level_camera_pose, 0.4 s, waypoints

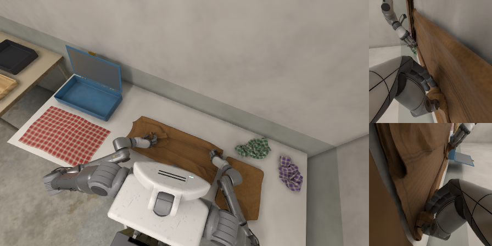R 390 1150 386, 29 57 77, -93 0 36, 30, tips 15 28 134, 25 74 135, 7 74 135, -11 74 131. L -81 1142 482, 30 57 76, -93 0 36, 28, tips 15 -29 134, 25 -73 135, 7 -73 135, -11 -73 131. Base. Camera 1982, 12 87 47, 99 -14 0
R598787347529557577407500536030t500500500i500500500m500500500r500500500 L480785370530557576407500536028t500500500i500500500m500500500r500500500 B500500500

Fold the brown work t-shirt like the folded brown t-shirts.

R598780347526569567407500536036t500498500i500503500m500503500r500503500 L480778371526570567407500536034t500503500i500497500m500497500r500497500
